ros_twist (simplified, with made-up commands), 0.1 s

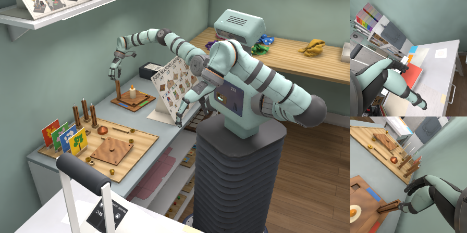R 285 -733 175, 2 -2 -100, 93 38 1, 29, tips 13 18 105, 20 60 105, 6 60 105. L 470 259 512, 0 0 -100, -100 0 0, 81, tips 13 10 103, 18 -89 104, 3 -90 105. Base. Camera 950 887 1036, -46 -69 -55, -83 55 0

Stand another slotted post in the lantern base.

right_twist: {linear: {x: 0.161, y: 0.144, z: 0.079}, angular: {x: 0.03, y: 0.01, z: 0.17}}
right_gripper: {position: 0.030}
right_thumb: {thumb_x: 0.000, thumb_y: 0.000, thumb_z: 0.000}
right_index: {index_x: 0.000, index_y: 0.000, index_z: 0.000}
right_middle: {middle_x: 0.000, middle_y: 0.000, middle_z: 0.000}
left_twist: {linear: {x: -0.002, y: 0.004, z: 0.000}, angular: {x: 0.00, y: 0.00, z: 0.00}}
left_gripper: {position: 0.081}
left_thumb: {thumb_x: 0.000, thumb_y: 0.000, thumb_z: 0.000}
left_index: {index_x: 0.000, index_y: 0.000, index_z: 0.000}
left_middle: {middle_x: 0.000, middle_y: 0.000, middle_z: 0.000}
cmd_vel: {linear: {x: 0.000, y: 0.000}, angular: {z: 0.00}}
